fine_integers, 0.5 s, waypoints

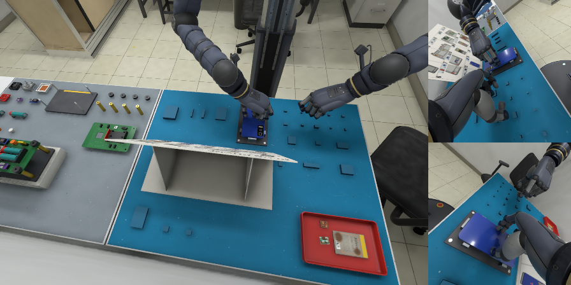R 339 -6 50, 0 0 -100, -13 99 0, 43, tips 15 18 124, 23 76 125, 6 76 125, -10 40 66, -21 39 60. L 308 182 85, -7 -2 -100, -28 96 0, 22, tips 17 -21 106, 17 -72 108, 6 -44 74, -10 -40 66, -21 -39 60. Base. Camera 803 6 649, -46 -18 -87, -27 96 -5
33949,-613,4996,-2095,31333,-69,4304,1471,1774,12446,2338,7569,12491,603,7588,12510,-982,4030,6587,-2130,3913,5963,30763,18159,8520,4421,-30408,191,2154,1681,-2147,10649,1654,-7248,10777,646,-4356,7405,-991,-4009,6567,-2120,-3948,5963,0,0,0

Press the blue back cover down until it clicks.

33922,-612,3884,-2096,31332,-71,4309,1526,1750,12458,2390,7610,12535,656,7594,12517,-986,4030,6674,-2145,3874,5913,30747,18153,8521,4421,-30408,189,2126,1653,-2192,10661,1648,-7210,10771,647,-4323,7383,-995,-4013,6560,-2168,-3947,5897,0,3,1
